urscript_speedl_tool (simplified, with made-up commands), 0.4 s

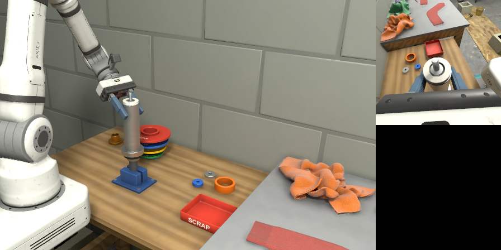R -161 395 1042, 57 61 -55, -70 0 -72, 49. Camera 643, 1 38 92, 100 -2 0

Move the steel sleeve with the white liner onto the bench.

speedl(in_tool([0.134, 0.000, -0.110, 0.00, 0.00, 0.00]), a=5)
rq_move(165)
